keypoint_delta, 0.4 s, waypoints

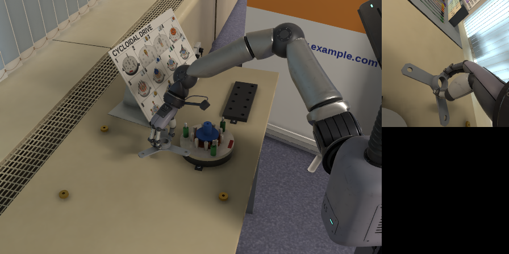R -81 786 948, -1 100 0, -73 0 -69, 30, tips 13 18 104, 20 60 105, 5 61 105, -8 34 49. Base. Camera 903, 0 61 79, 100 0 0

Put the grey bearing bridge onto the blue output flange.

R592483528475501499529501500t501511498i499495499m500495498r500501499 B500500500
